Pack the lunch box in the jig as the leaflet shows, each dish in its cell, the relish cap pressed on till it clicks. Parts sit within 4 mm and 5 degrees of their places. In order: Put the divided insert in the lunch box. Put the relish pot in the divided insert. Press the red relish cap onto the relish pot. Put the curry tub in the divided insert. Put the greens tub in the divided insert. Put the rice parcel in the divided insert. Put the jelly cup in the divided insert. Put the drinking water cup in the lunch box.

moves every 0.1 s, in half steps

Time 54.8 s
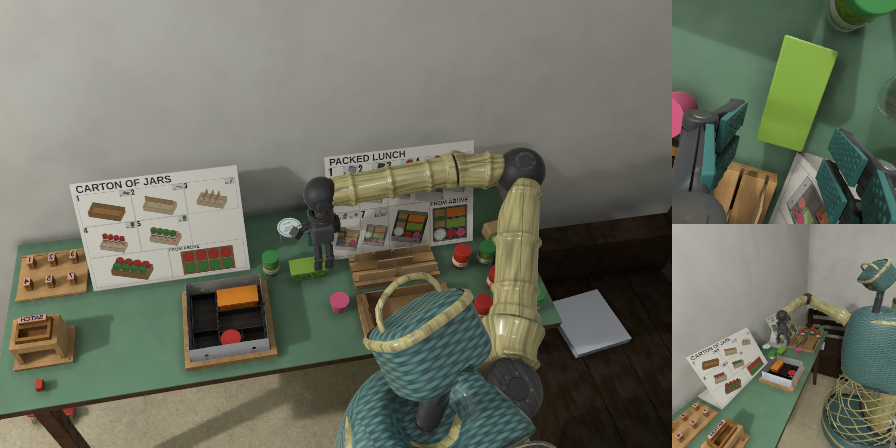C550 R499832504500600500478500597072e618761513

R485536497
R487540499e483518508
R496530499e495522507
R500516498e501512504
hold
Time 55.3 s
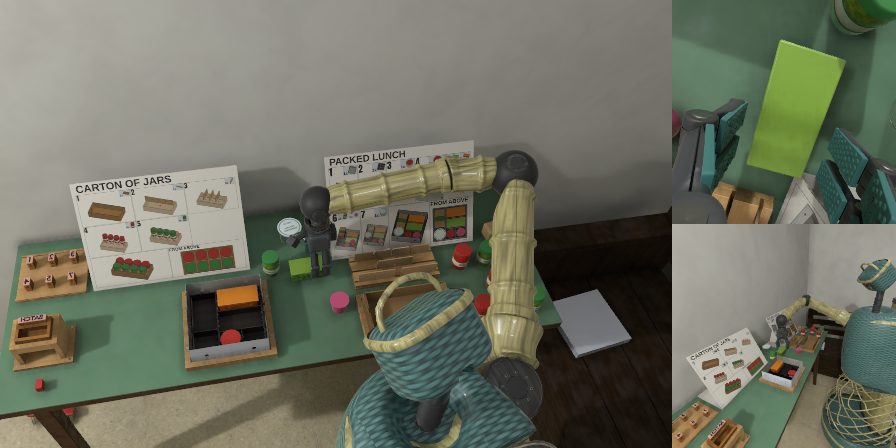C550 R497840504500600500478500597072e615765515

hold
R500500500500498500468
hold
hold
hold
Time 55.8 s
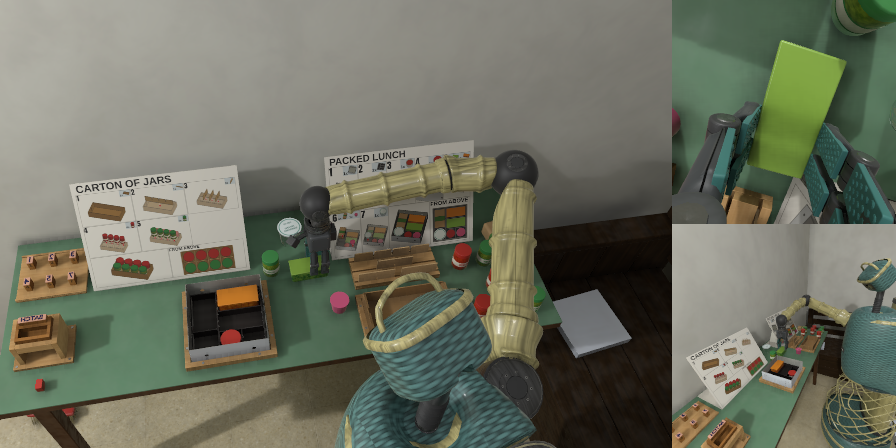C550 R497840504500600500477500597051e615765515

hold
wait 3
R500478500
R500454500
R498426498e504468489
R495412495e499464488
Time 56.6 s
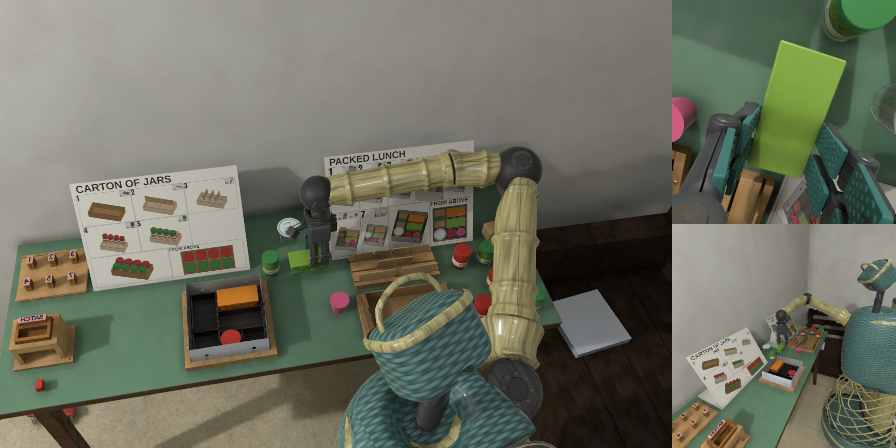C550 R497828504500600500477500597051e616761514

R476422477504502499500e479460490
R455444455506502501500e453460492
R434470435509500502500e431464495
R426488424509502502500e415466495
R423498423509502502500e408468492
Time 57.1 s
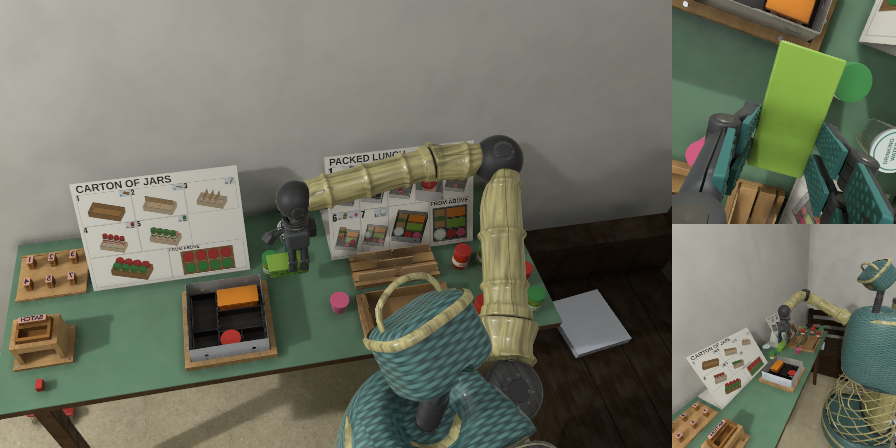C550 R482818488499600507479493597051e601750511

R423498421509502502500e405470487
R422496419509502502500e404470483
R423496421507502505500e403472479
R423498423507500505500e402472473
R428502426509500502500e405476470
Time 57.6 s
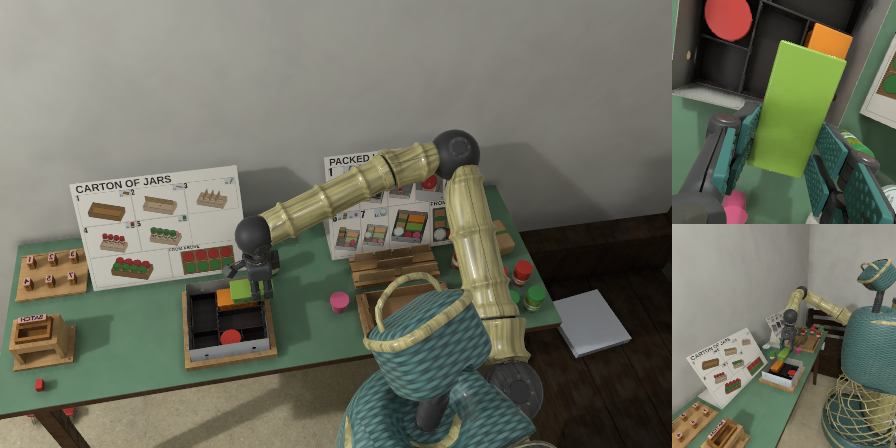C550 R460818467498599515480485597051e574742506

R444524443507502503500e421494479
R465546465e444510490
R486552485500500502500e471518500
R497540495e487520505
R500520498
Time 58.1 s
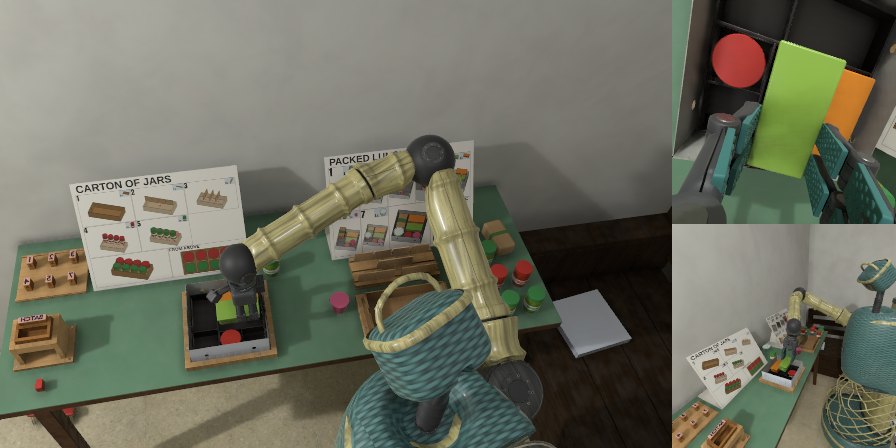C550 R454829459497598517481482597051e560743503

R500506502
hold
R502498502
R502498500
hold
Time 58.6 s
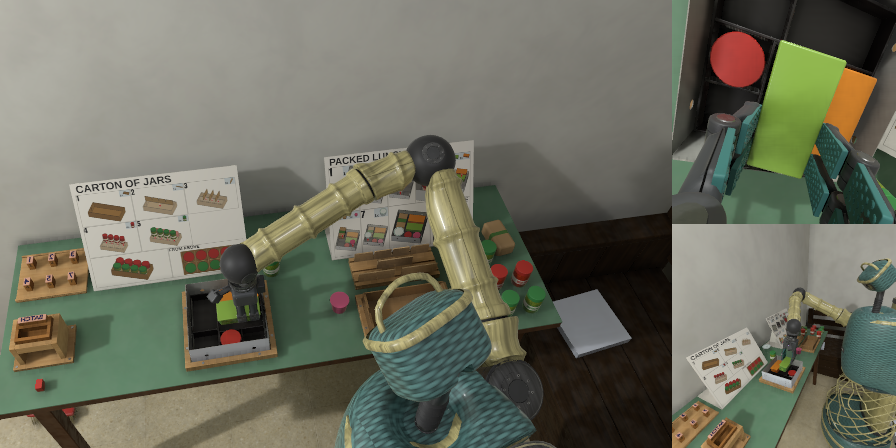C550 R454829460497598517481482597051e560744503

R500508500
R500524500
R500534500
R500534500e492522508
R502528500
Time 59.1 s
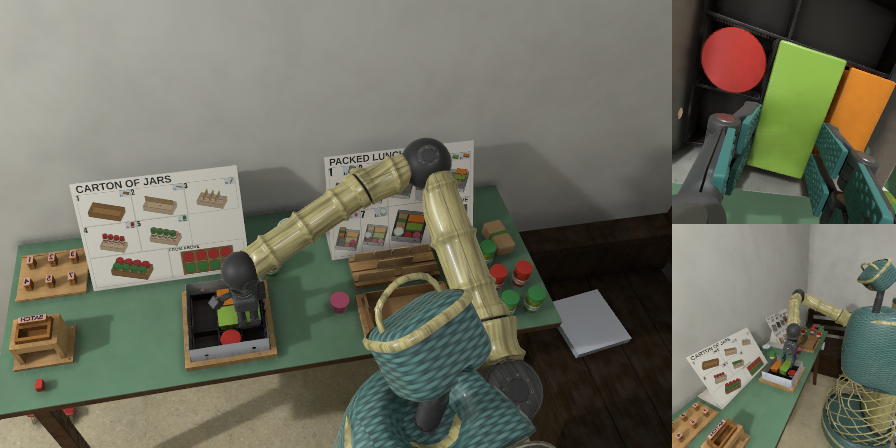C550 R454836460497598517481483597051e558747504

R502520500
R500512500
hold
hold
hold
R500500498500500498510
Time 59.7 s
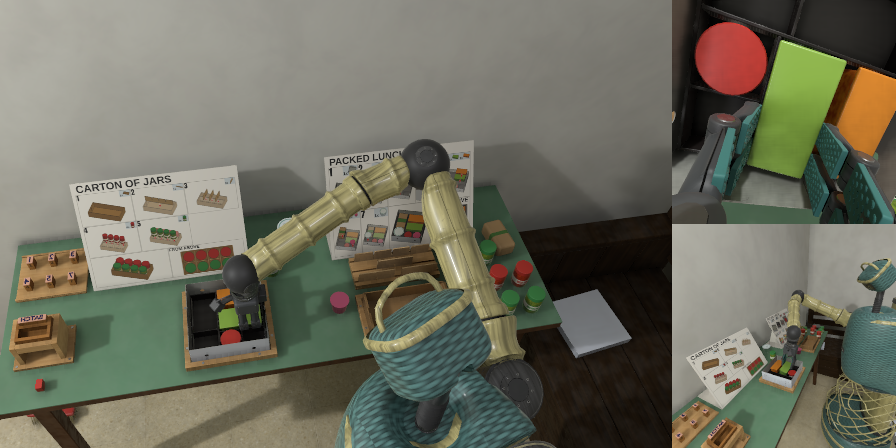C550 R454839460497598517481483597051e558748505

hold
hold
R500498500
R500498500500500500485
hold
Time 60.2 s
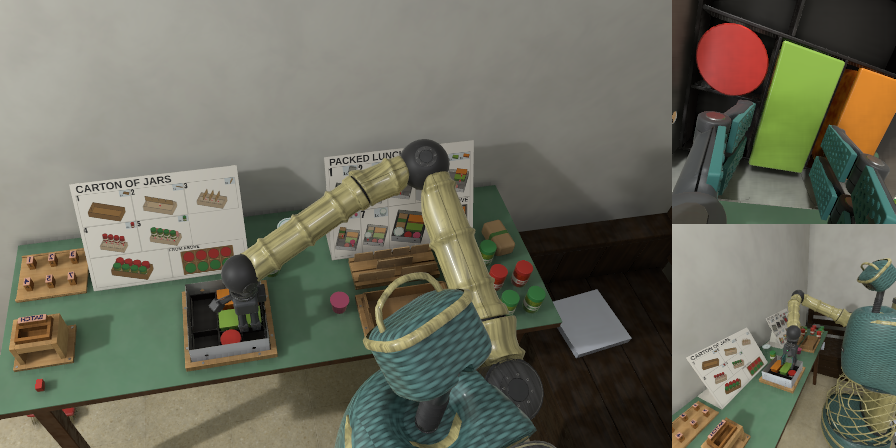C550 R454839460498599517481483597060e557748505

hold
hold
R500500502
R499500504
R499498506
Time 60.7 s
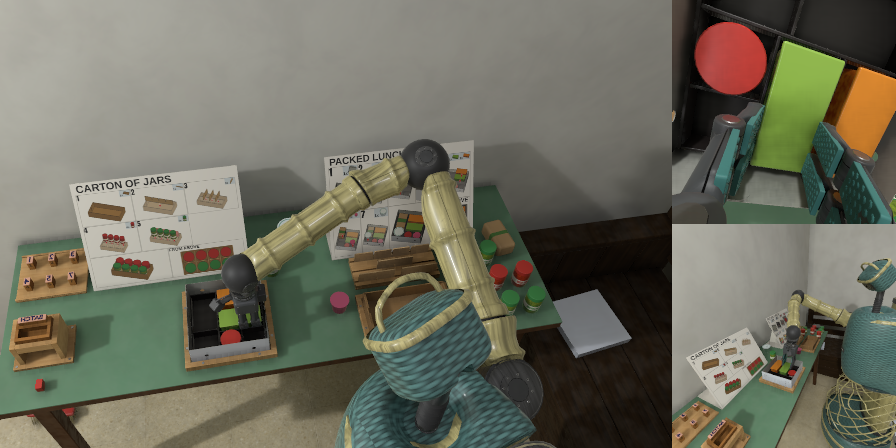C550 R454839460498599517481483597046e557748505

hold
R500494500
R499488496
R499476496
R501462494e509486496
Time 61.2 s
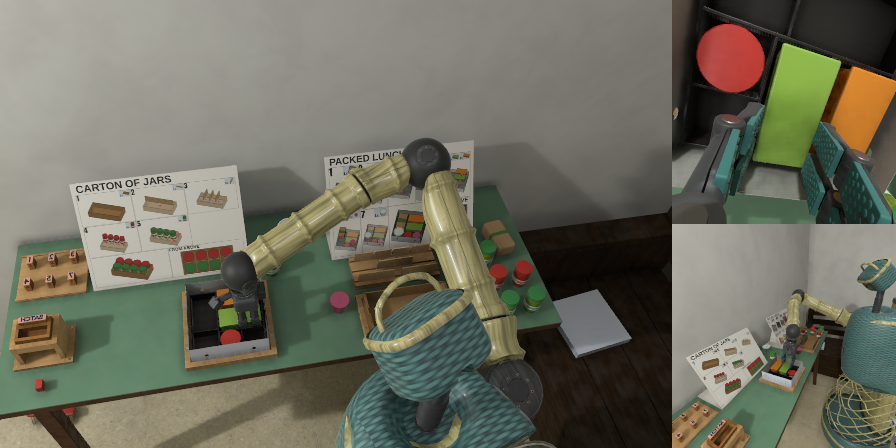C550 R454836460497599517481483597046e558746504

R502458491e509486496
R501462494e509484496
R499472496
R500488498500500500500
hold
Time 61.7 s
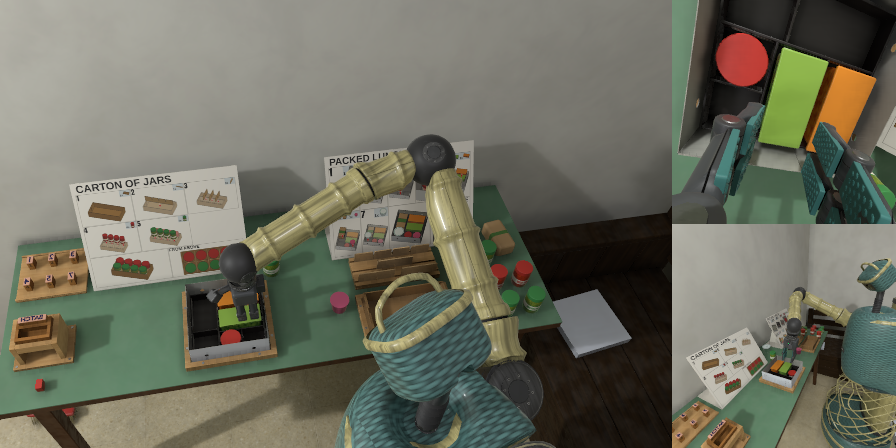C550 R454827459497599517481483597046e560743503

hold
hold
R515488503
R534480507498498500507
R565484514e569498517
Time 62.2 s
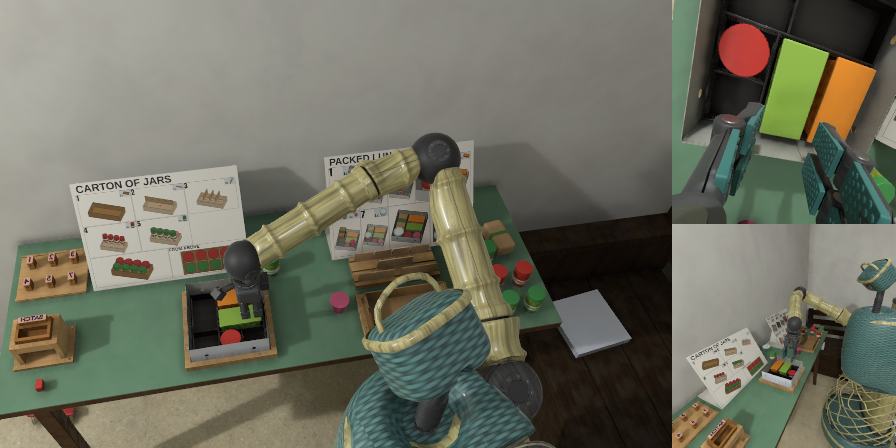C550 R458825460497599516480483597047e564742503

R589496521498498498511e591506523
R602502524496498499500e605508521
R608502525496498499507e615510519
R612502526498498498500e620514514
R615504528497498497506e625518509
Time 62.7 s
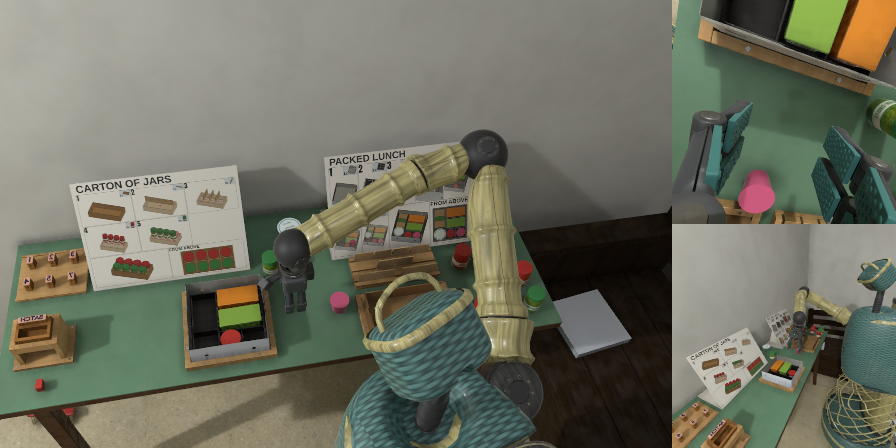C550 R485825467496599514478486597065e594744509

R615504528497498497500e628522502
R612504526498498498506e630524495
R610504526496498499500e630528487
R610502526495498497507e631532481
R613502528e631538473
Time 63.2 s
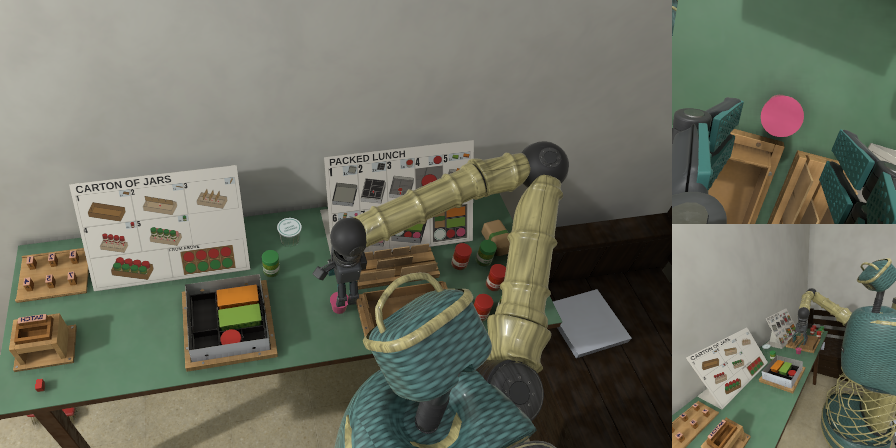C550 R516826474497599511476489596082e631752507

R613502528497498497506e634542466
R612504526e632544456
R610504526498498498506e630554448
R610502526498498498500e626558439
R613502528497498497507e620560432
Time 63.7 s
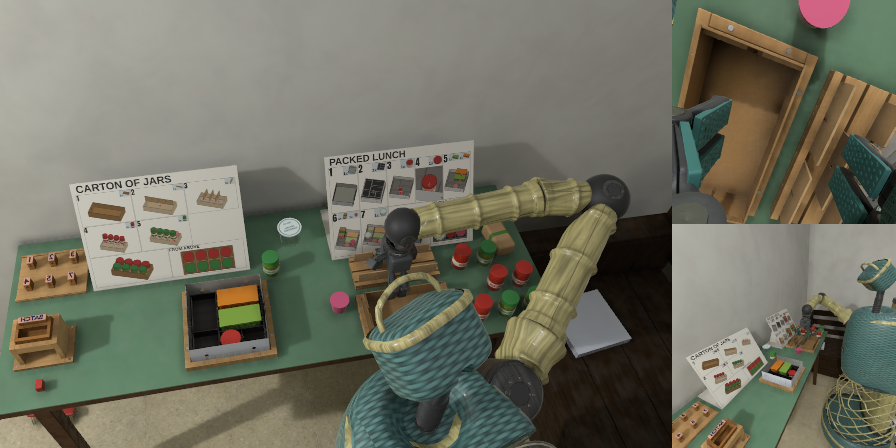C550 R547827482497600508474491596093e668766494

R611504528497498497500e615568427
R608504533497498497505
R608502541497498497500
R603502549
R597504558498498498500
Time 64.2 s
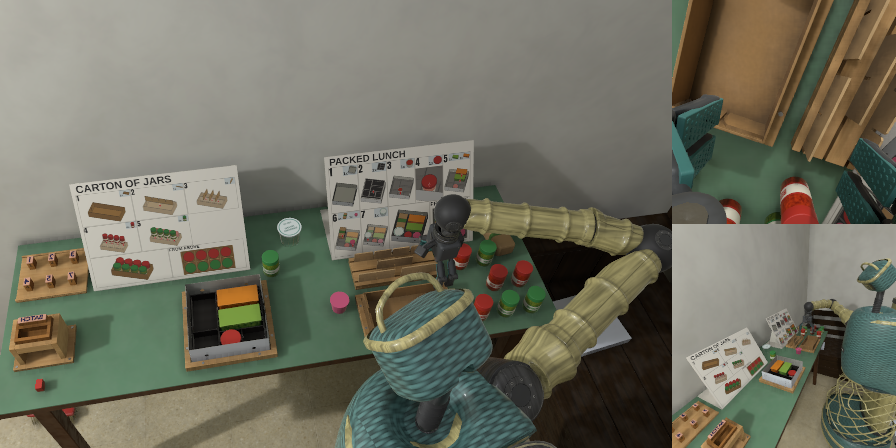C550 R577828492498600506472494596104e697785472

R594504565498498498503
R592502572497498497500
R588502574
R588504574499498496500
R588504574499498496503
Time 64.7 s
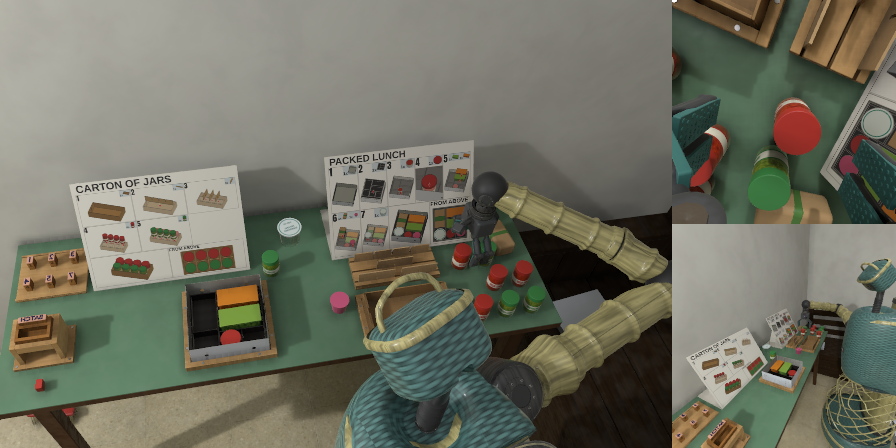C550 R603829512498600502470497595107e708798457

R588502574
R586502573500498498500
R581506568500498498500
R569512560499498496500
R546522539
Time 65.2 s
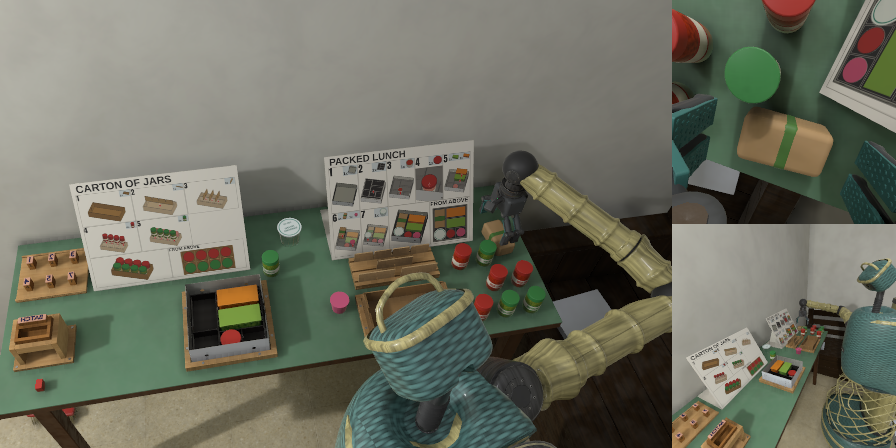C550 R625831530499600500468500595110e711803451

R522528518500500498500
R508518506
hold
hold
R498498498
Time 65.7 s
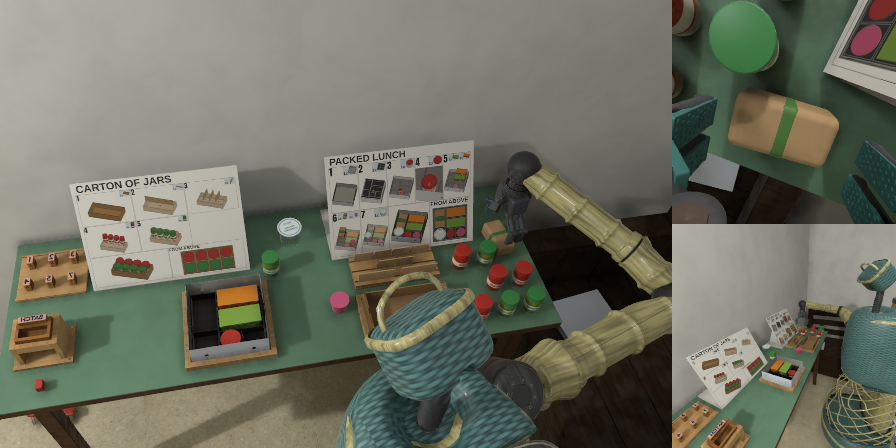C550 R628835533500600500468500595110e711804450

hold
hold
R498500500
hold
hold
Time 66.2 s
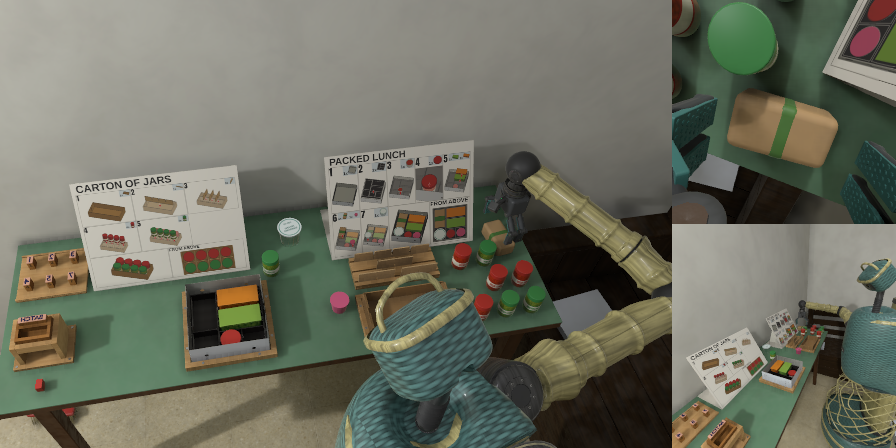C550 R628835533500600500468500595110e711804450

hold
R500514498
R502530498
R504532499
R502526500
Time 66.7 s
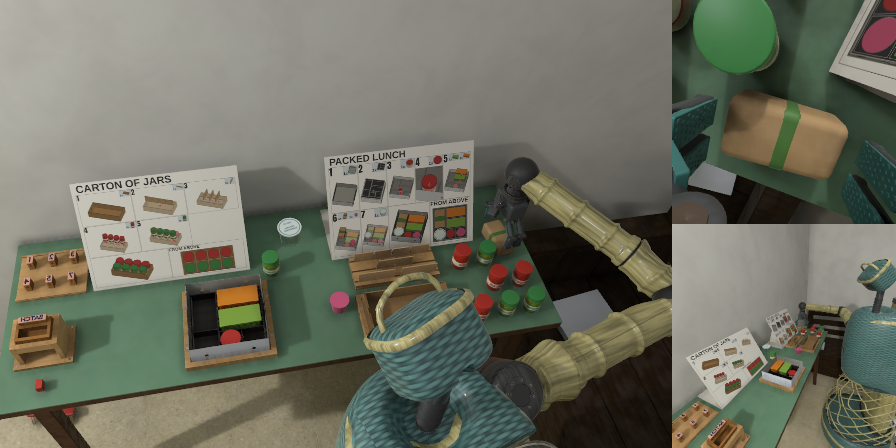C550 R629841533500600500468500595110e712805449

R500522498
R497520497
R498512498
hold
hold
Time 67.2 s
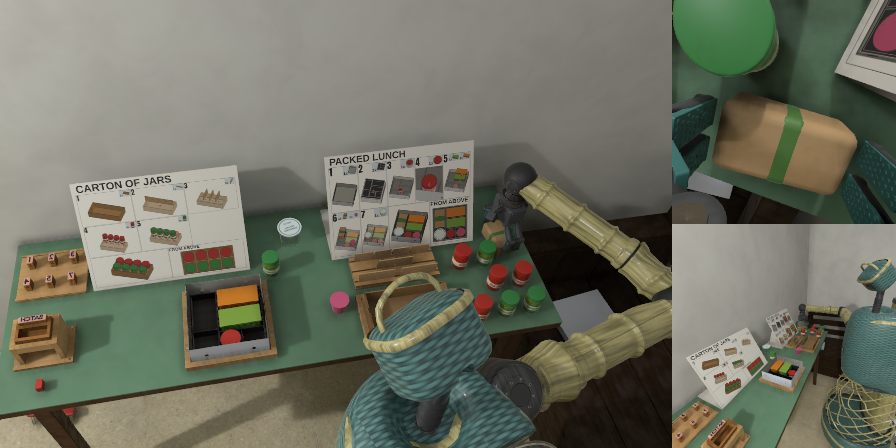C550 R628844533500600500468500595110e712806448

R500500498500500500481
hold
hold
hold
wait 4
R498476500
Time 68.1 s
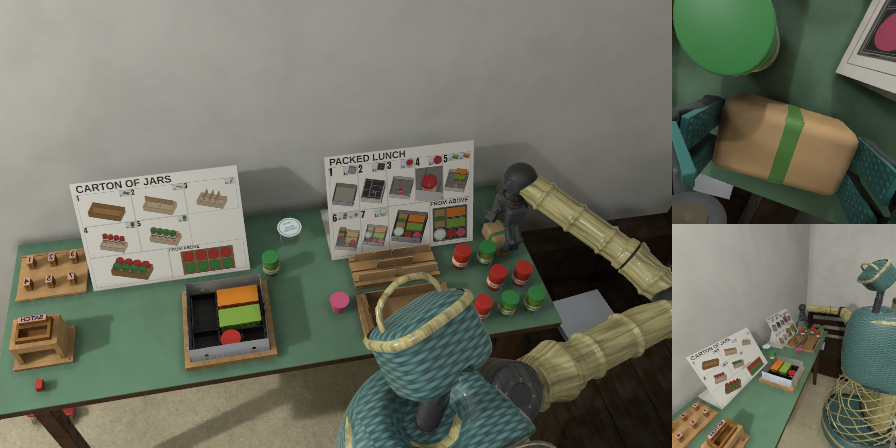C550 R629845533500600500468500595102e712806448

R498450500
R498422498
R493404497
R467408489
R438426479502500500500
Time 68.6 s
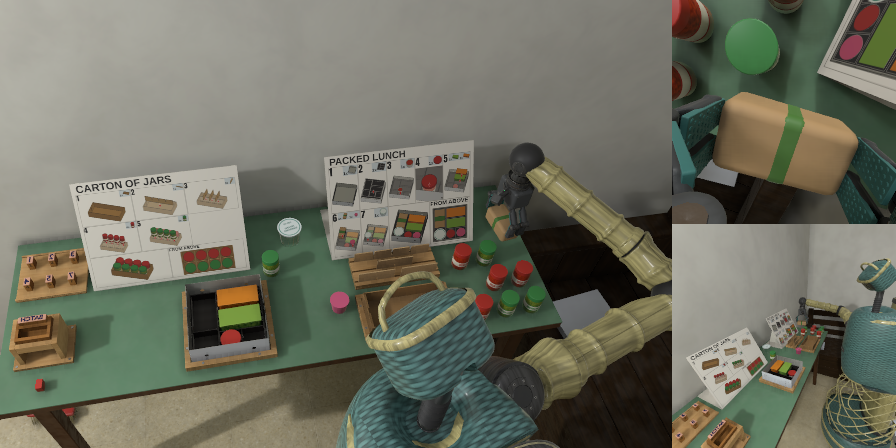C550 R626825532499600500468500595102e710801453

R409454471502502500500
R394480464502502500500
R389496461502502500500
R387498462502502502500
R391498463e464468549
